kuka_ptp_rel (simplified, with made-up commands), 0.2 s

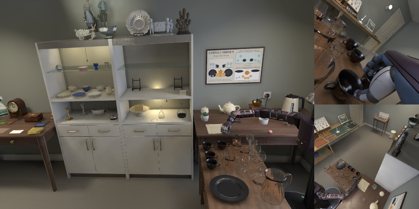R joints 76 56 -82 56 142 -56 -76, 604 -298 816, 22 31 -93, 55 74 38, 39, tips 13 14 104, 18 65 105, 3 66 105, -11 67 102, -23 69 91. Torso joints 513. Base. Camera 888 1542 1790, 17 -92 -35, -99 -16 -6

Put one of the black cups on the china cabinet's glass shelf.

PTP_REL {A1 -0.71, A2 -0.43, A3 0.32, A4 -0.47, A5 0.11, A6 0.22, A7 -0.68}
GRIP(40.9)
